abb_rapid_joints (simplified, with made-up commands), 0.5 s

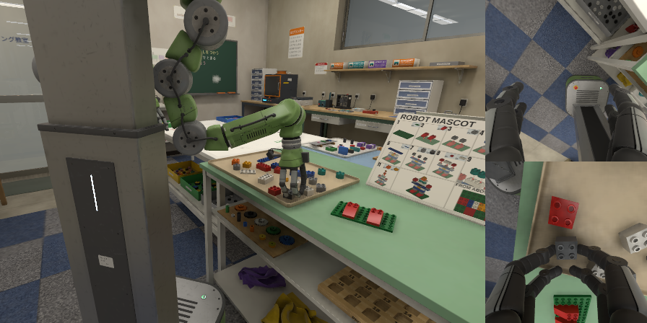R joints 70 -36 37 108 128 129 80, 154 -459 26, -4 -13 -99, 95 -30 0, 27, tips 19 -20 147, 18 22 146, -18 12 144, -18 -14 144. L joints 6 -45 92 70 69 -158 153, 396 230 156, 0 0 -100, 0 -100 0, 126, tips 18 74 147, 18 -74 147, -18 -74 147, -18 74 147. Torso joints 664. Base. Camera -630 -495 369, 92 25 -30, 27 -96 1
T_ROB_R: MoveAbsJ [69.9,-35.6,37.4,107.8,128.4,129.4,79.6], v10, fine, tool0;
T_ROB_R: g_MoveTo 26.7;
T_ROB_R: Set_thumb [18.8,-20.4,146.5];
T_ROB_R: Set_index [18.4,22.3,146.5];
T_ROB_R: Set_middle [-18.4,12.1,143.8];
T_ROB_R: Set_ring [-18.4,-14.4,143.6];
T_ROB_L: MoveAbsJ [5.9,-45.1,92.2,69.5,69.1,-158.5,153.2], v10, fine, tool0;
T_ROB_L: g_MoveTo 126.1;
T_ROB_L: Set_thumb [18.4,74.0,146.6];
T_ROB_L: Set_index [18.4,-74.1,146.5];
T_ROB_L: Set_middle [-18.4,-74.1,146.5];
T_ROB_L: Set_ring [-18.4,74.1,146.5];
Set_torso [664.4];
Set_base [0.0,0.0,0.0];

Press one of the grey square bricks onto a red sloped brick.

T_ROB_R: MoveAbsJ [70.3,-36.7,42.0,107.7,124.4,135.3,74.9], v50, fine, tool0;
T_ROB_R: g_MoveTo 10.1;
T_ROB_R: Set_thumb [18.8,5.7,134.9];
T_ROB_R: Set_index [18.4,-13.9,128.8];
T_ROB_R: Set_middle [-18.4,-13.8,130.6];
T_ROB_R: Set_ring [-18.4,11.6,131.8];
